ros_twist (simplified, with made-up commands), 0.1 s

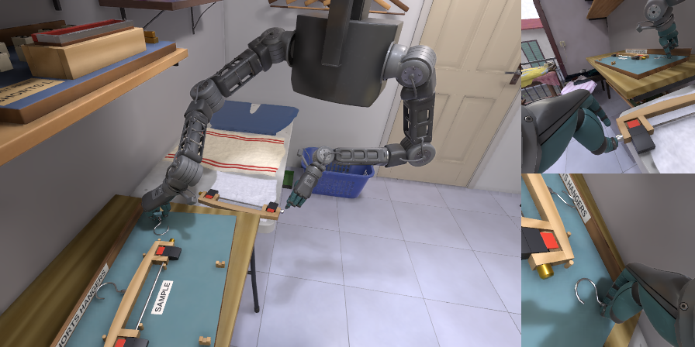R 641 -327 840, -21 -23 -95, 77 -64 -1, 0, tips 15 36 124, 16 56 127, 6 44 67, -10 41 60. L 294 -19 793, 22 -39 -90, -96 -27 -11, 13, tips 15 -27 125, 15 -67 126, 7 -43 74, -10 -40 66. Base. Camera 1095 288 1500, -73 -39 -56, -50 87 4

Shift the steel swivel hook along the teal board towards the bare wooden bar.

right_twist: {linear: {x: -0.013, y: 0.018, z: -0.001}, angular: {x: -0.38, y: 0.24, z: 0.75}}
right_gripper: {position: 0.000}
right_thumb: {thumb_x: 0.000, thumb_y: 0.010, thumb_z: -0.010}
right_index: {index_x: 0.010, index_y: -0.020, index_z: -0.010}
right_middle: {middle_x: 0.000, middle_y: 0.010, middle_z: -0.010}
right_ring: {ring_x: 0.000, ring_y: 0.010, ring_z: 0.000}
left_twist: {linear: {x: 0.000, y: 0.000, z: 0.000}, angular: {x: 0.00, y: 0.00, z: 0.00}}
left_gripper: {position: 0.013}
left_thumb: {thumb_x: 0.000, thumb_y: 0.000, thumb_z: 0.000}
left_index: {index_x: 0.000, index_y: 0.000, index_z: 0.000}
left_middle: {middle_x: 0.000, middle_y: 0.000, middle_z: 0.000}
left_ring: {ring_x: 0.000, ring_y: 0.000, ring_z: 0.000}
cmd_vel: {linear: {x: 0.000, y: 0.000}, angular: {z: 0.00}}
